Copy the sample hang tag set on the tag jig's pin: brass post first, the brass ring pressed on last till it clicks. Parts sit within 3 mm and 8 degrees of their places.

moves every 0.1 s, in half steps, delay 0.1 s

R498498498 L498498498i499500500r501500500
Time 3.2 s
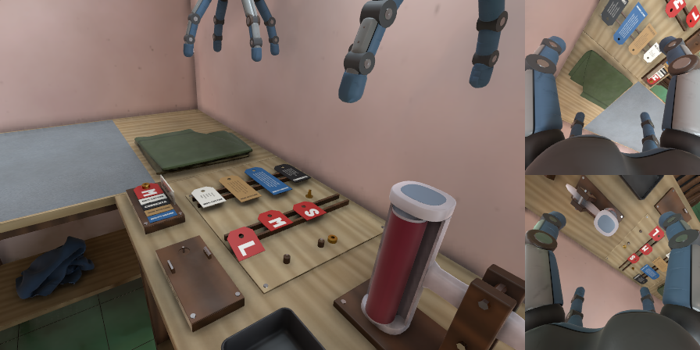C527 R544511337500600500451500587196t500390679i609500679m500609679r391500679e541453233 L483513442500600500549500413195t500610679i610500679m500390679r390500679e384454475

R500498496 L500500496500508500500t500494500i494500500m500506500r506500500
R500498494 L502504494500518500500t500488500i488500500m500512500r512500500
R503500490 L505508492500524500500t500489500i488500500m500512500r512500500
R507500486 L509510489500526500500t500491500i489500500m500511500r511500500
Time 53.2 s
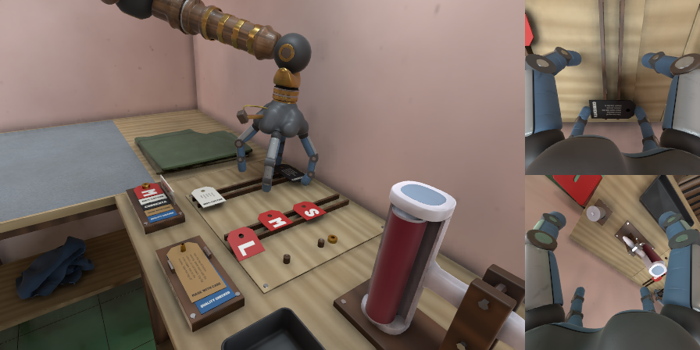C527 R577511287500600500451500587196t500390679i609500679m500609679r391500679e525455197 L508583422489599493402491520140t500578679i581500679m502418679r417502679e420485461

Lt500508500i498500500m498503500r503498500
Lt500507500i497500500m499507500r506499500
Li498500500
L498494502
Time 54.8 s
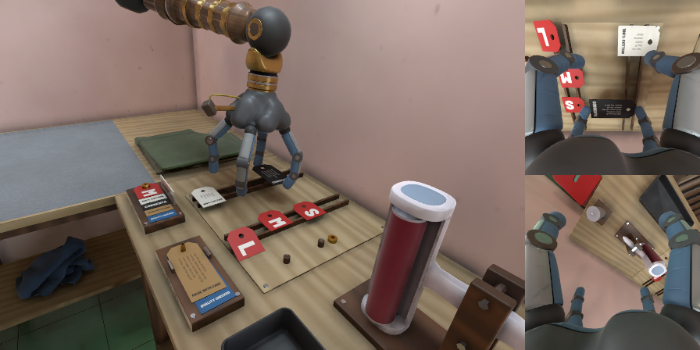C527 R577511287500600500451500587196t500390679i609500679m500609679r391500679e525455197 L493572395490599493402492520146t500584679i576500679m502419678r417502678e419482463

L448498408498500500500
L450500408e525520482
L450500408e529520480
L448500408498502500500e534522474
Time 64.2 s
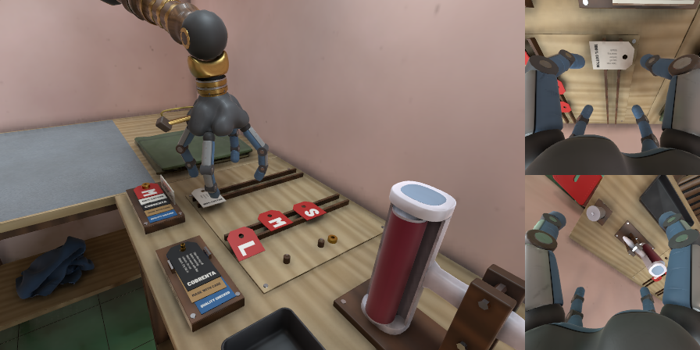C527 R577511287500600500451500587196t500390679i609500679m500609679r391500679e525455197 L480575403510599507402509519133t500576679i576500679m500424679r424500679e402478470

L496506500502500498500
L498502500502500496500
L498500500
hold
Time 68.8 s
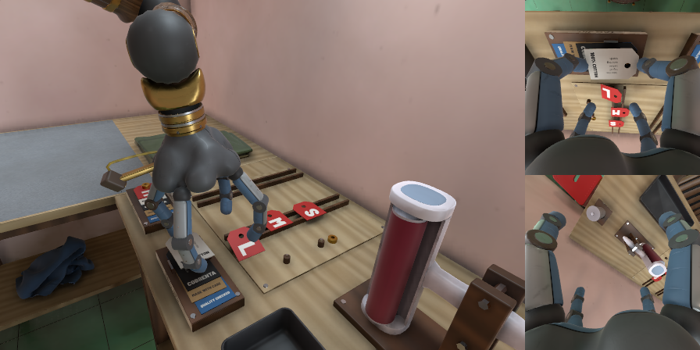C527 R577511287500600500451500587196t500390679i609500679m500609679r391500679e526455198 L481576351516599505403515519115t500569679i568499679m500434679r433500679e438496446

hold
hold
L498504500500502500500
L498508500
L496506500502502500500
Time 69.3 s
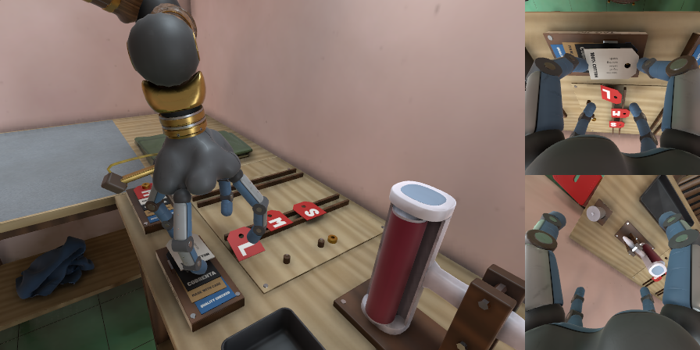C527 R577511287500600500451500587196t500390679i609500679m500609679r391500679e526455198 L481577351516599504403514520115t500569679i568499679m500434679r433500679e437496446

L496504500
L498504500
L498506500
hold
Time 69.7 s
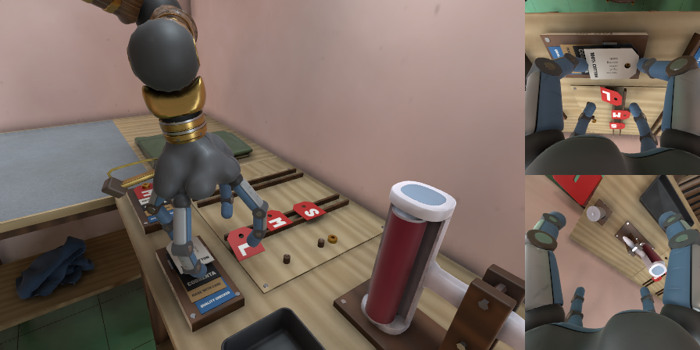C527 R577511287500600500451500587196t500390679i609500679m500609679r391500679e526455198 L481578351516599505403514521115t500569679i568499679m500434679r433500679e438497446

L496502500500502498500
hold
L498500502500500500500
hold
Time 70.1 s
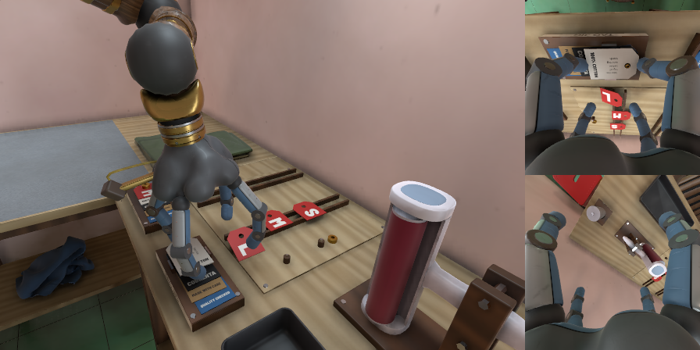C527 R577511287500600500451500587196t500390679i609500679m500609679r391500679e526455198 L481579351516599505404515522115t500569679i568499679m500434679r433500679e438497446

hold
Lt500499500
Li500501500
Lt500501500i501500500
Lt500502500i502500500m500498500r498500500
Lt500503500i502500500m500497500r497500500
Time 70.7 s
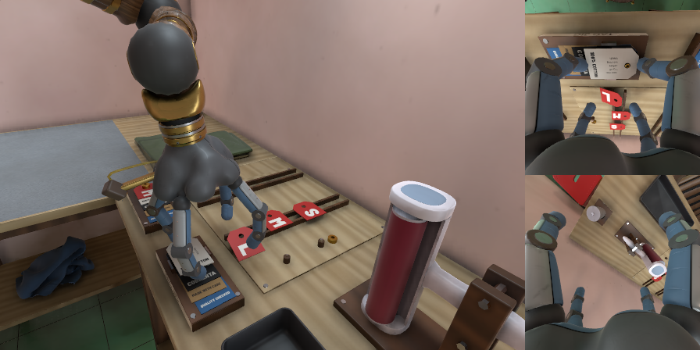C527 R577511287500600500451500587196t500390679i609500679m500609679r391500679e526455198 L481579351516599505403514522115t500569679i569499679m500434679r433500679e438497446

Lt500503500i503500500m500496500r496500500
Lt500505500i506500500m500492500r492500500
Lt500506500i509501500m500491500r491500500
Li509501500r493500500
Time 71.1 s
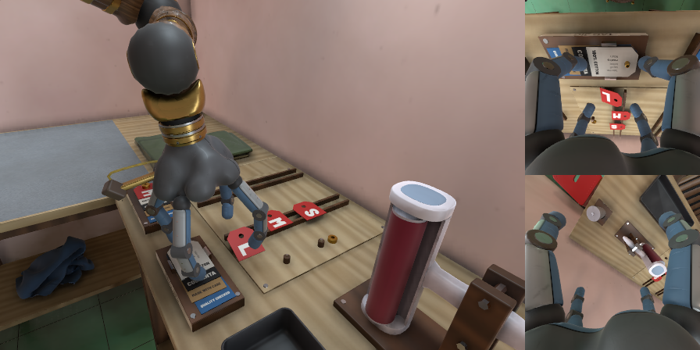C527 R577511287500600500451500587196t500390679i609500679m500609679r391500679e526455198 L481579351516599505403514522123t500573679i571499679m500430679r429500679e438497446

Lt500502500i508501500
L498498500
L500494500i504501499
L500486502i500501500
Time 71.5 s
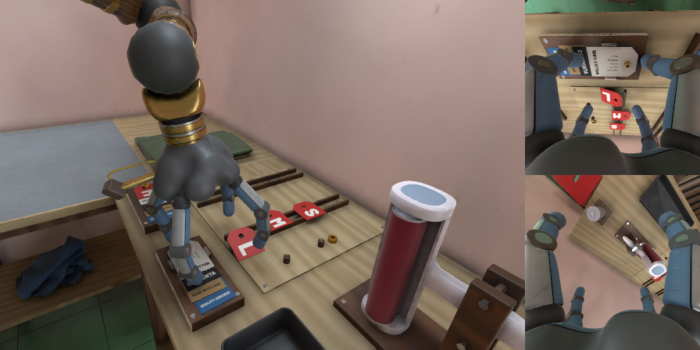C527 R577511287500600500451500587196t500390679i609500679m500609679r391500679e526455198 L481579351516599505403514522134t500577679i580500679m500423679r423500679e437497446

L498480502i497500500
L498476502i496500500e508480503
L498478500e508484501
L498484500
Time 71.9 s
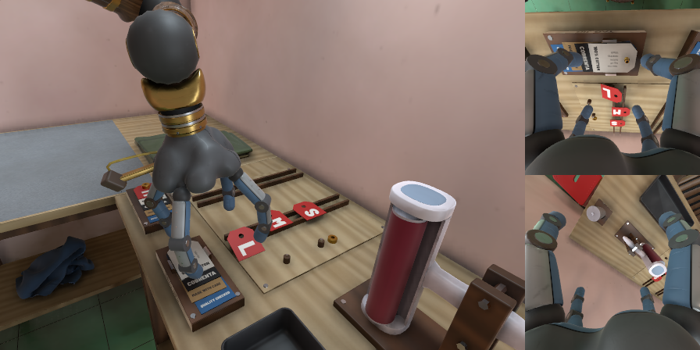C527 R577511287500600500451500587196t500390679i609500679m500609679r391500679e526455198 L481575352516599505403514522134t500577679i579500679m500423679r423500679e438494446

L498492500
L498494502
hold
hold
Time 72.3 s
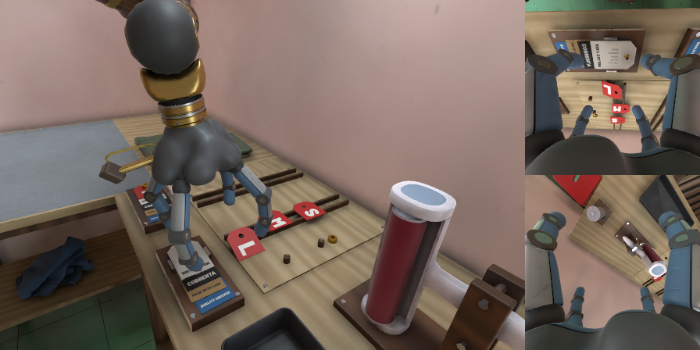C527 R577511287500600500451500587196t500390679i609500679m500609679r391500679e526455198 L481573352516599505403514522134t500577679i578500679m500423679r423500679e439493447

hold
L504500506t500494500i494500500m500506500r505500500
L511500513t500489500i489500500m500511500r511500500
L519502519502500500500t500488500i488500500m500512500r511500500
L528504528t500489500i488500500m500512500r512500500
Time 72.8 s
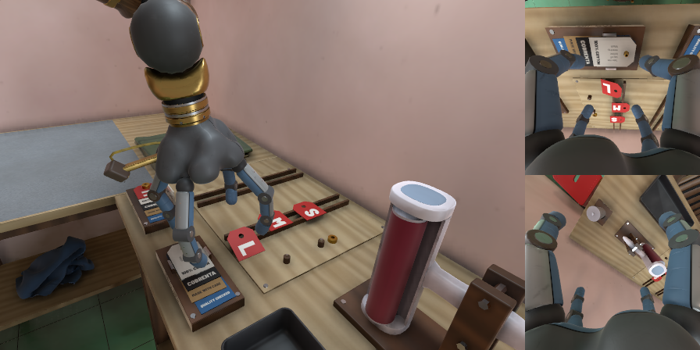C527 R577511287500600500451500587196t500390679i609500679m500609679r391500679e526455198 L483573353516599505403514522125t500572679i573500679m500428679r427500679e438493447

L543504541502498498500t500496499i494500499m500506499r506500499e493484512
L558506554t500486497i479500496m500521496r521500496e491480515
L564508559t500498500i497500500m500502500r503500500e491482513
L564508561502500500500t500489499i486500498m500514498r515500498e493484512
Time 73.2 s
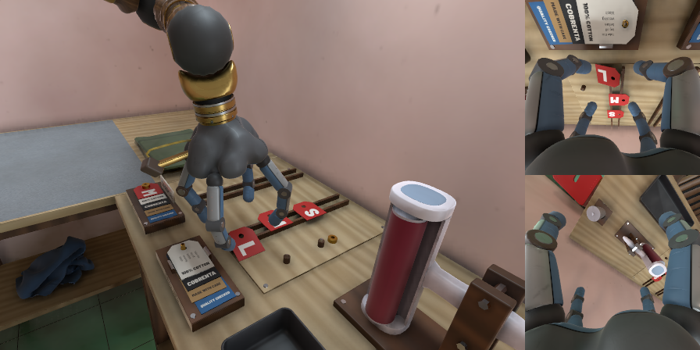C527 R577511287500600500451500587196t500390679i609500679m500609679r391500679e526455198 L493574362516598507403514521100t500561678i560500678m500441678r440500678e437490450

L564506561t500505502i507500502m500492502r493500502e498486506
L558506556502500498500t500504501e500488504
L547504545
L532502530502498498500
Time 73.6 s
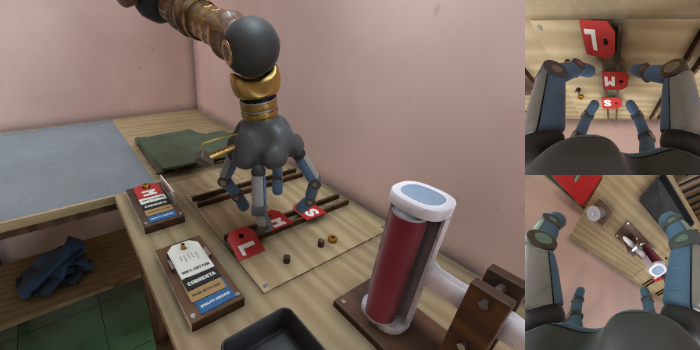C527 R577511287500600500451500587196t500390679i609500679m500609679r391500679e525455198 L507576375515598508403513521095t500558679i557500678m500443678r443500679e436486451

L521502519504498498500
L513502515
L507500511502500498500
L504498506
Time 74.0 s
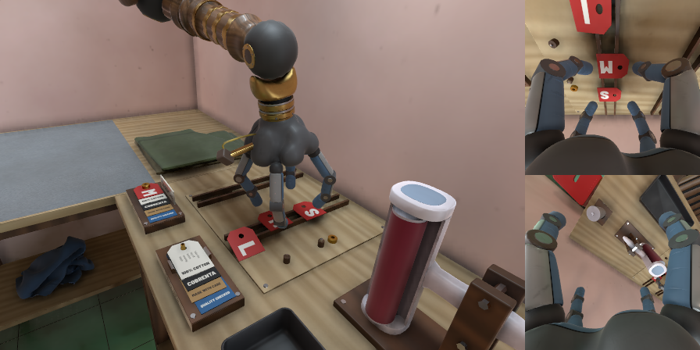C527 R577511287500600500451500587196t500390679i609500679m500609679r391500679e525455197 L513577380516598510403513521101t500560679i560500679m500440679r440500679e437486451

L502498504
hold
L498500502
hold
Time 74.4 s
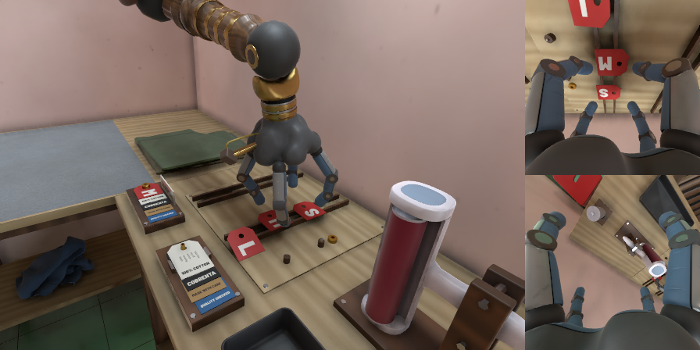C527 R577511287500600500451500587196t500390679i609500679m500609679r391500679e525455197 L515577381516598511403514521101t500560679i560500679m500440679r440500679e437486451

hold
L498498500
hold
L498504500
L498510502502498498500
L498516502
L498520500500500500500
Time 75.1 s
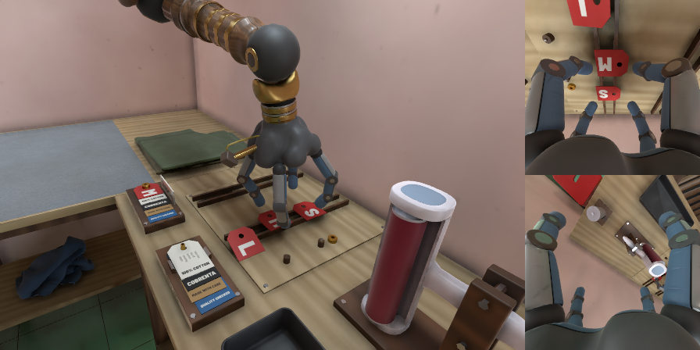C527 R577511287500600500451500587196t500390679i609500679m500609679r391500679e525455197 L515578381517598511403514520101t500560679i560500679m500440679r440500679e437487451

L498518500e504506494
L498512500
L498506500
L498504500
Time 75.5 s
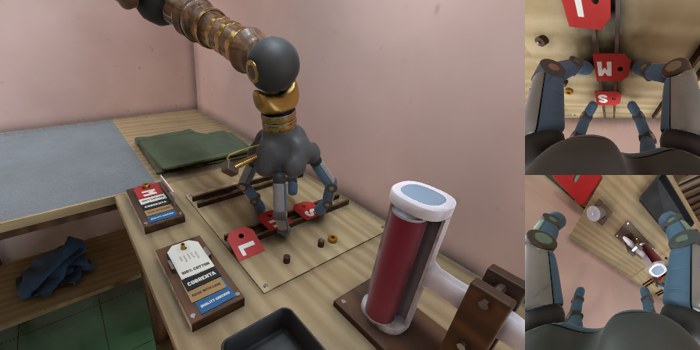C527 R577511287500600500451500587196t500390679i609500679m500609679r391500679e525455197 L515582381517598511403514520101t500560679i560500679m500440679r440500679e437488450

hold
hold
hold
L496498500t500494500i495500500m500506500r506500500
L494498500t500489500i489500500m500511500r512500500
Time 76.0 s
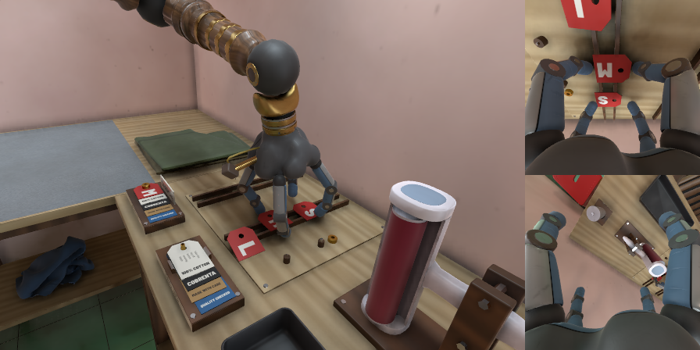C527 R577511287500600500451500587196t500390679i609500679m500609679r391500679e525455197 L515583381517598511403514520101t500560679i560500679m500440679r440500679e437488450

Lt500488500i488500500m500512500r512500500
Lt500489500i488500500m500512500r511500500
Lt500500499i499502499m500500499r500500499
Lr498500499
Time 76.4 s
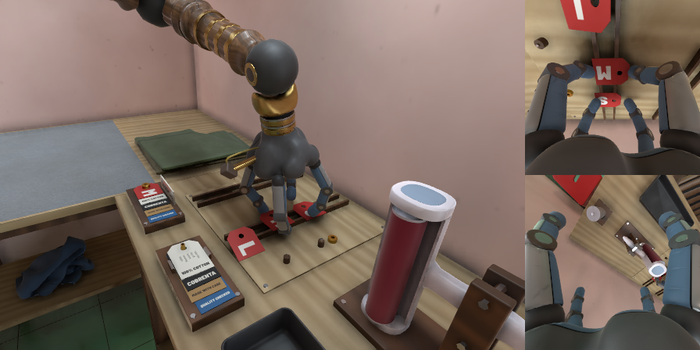C527 R577511287500600500451500587196t500390679i609500679m500609679r391500679e525455197 L515583381517598511403514520077t500550680i552497680m500453679r453500679e437489450

hold
Lt500499499
L496494500
L496490500
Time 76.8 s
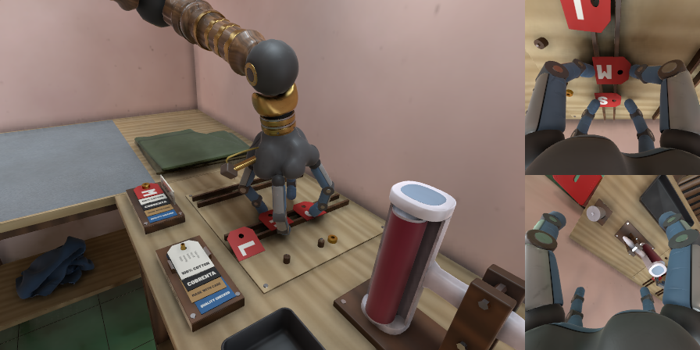C527 R577511287500600500451500587196t500390679i609500679m500609679r391500679e525455197 L515583381517598511403514520085t500553678i554499678m500449678r450500678e437489450

L498484502
L496476500
L488466493
L479462485498500498500
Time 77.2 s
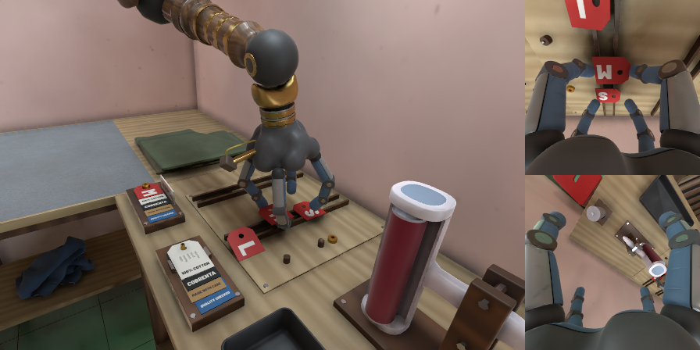C527 R577511287500600500451500587196t500390679i609500679m500609679r391500679e525455197 L514579381517598511403514520084t500553678i554499678m500448678r450500678e437487450

L456466469e495490508
L433474453498500498500e496498504
L424484445496500498500e496506500
L422494442
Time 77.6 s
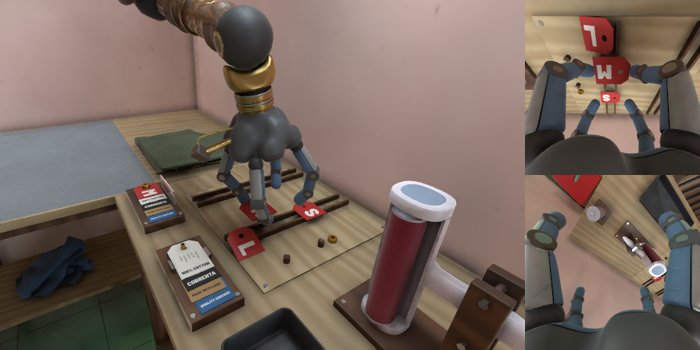C527 R577511287500600500451500587196t500390679i609500679m500609679r391500679e525455197 L503572372519598510403516520085t500553678i554499678m500448678r450500678e436485452

L422500442496500500500
L422502442496500500500
L427502447e507524486
L439504456498500500500e509518487
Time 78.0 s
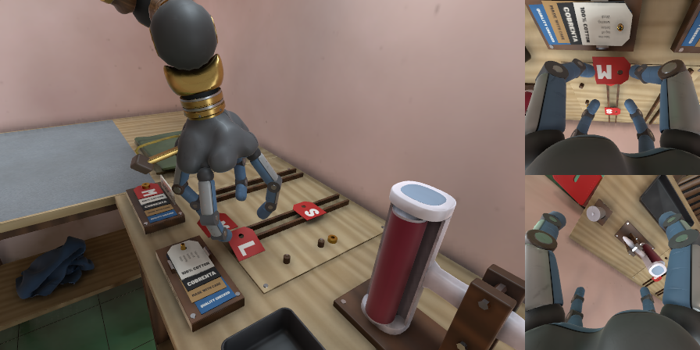C527 R577511287500600500451500587196t500390679i609500679m500609679r391500679e525455198 L486572359520598507404518520085t500553678i554499678m500448678r450500678e435491451

L454508469496500498500e501518492
L469508478
L481508487
L488510493498500500500
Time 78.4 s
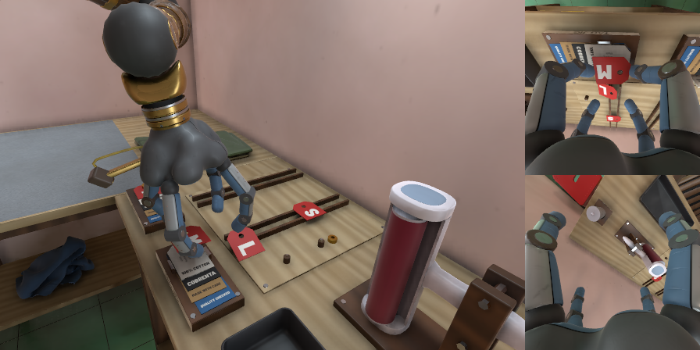C527 R577511287500600500451500587196t500390679i609500679m500609679r391500679e526455198 L478574353521598506404520519085t500553678i554499678m500448678r450500678e435495449

L492510497496500500500
L496506502
L498504502
hold
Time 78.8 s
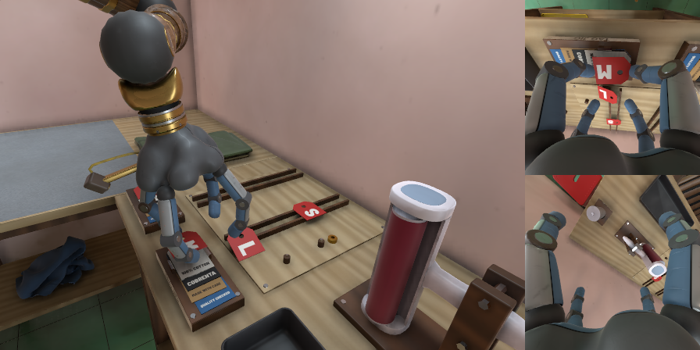C527 R577511287500600500451500587196t500390679i609500679m500609679r391500679e526455198 L477576352521598504404520519085t500553678i554499678m500448678r450500678e434496449

hold
L498500502
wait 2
L498502500
L498504502
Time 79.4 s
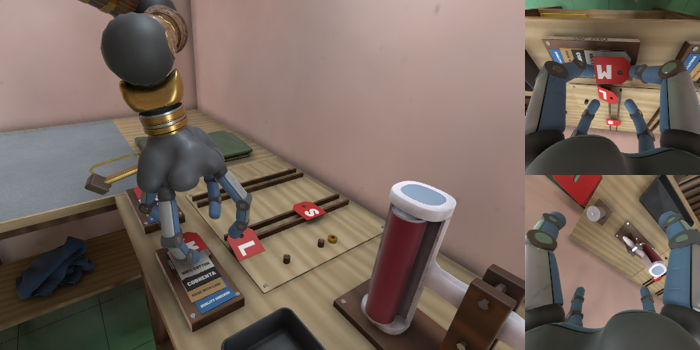C527 R577511287500600500451500587196t500390679i609500679m500609679r391500679e526455198 L477576352521598504404520519085t500553678i554499678m500448678r450500678e434497449

L496506502
L496506502500500498500
L498504502
L498504502
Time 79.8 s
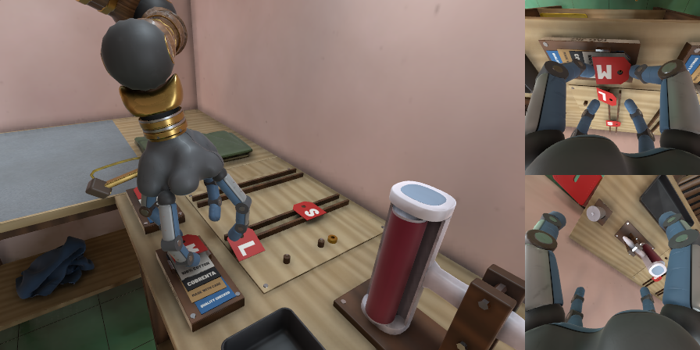C527 R577511287500600500451500587196t500390679i609500679m500609679r391500679e526455198 L477578352522598504404521519085t500553678i554499678m500448678r450500678e433497449

L498504502
L498504500
L496504500
L496504500
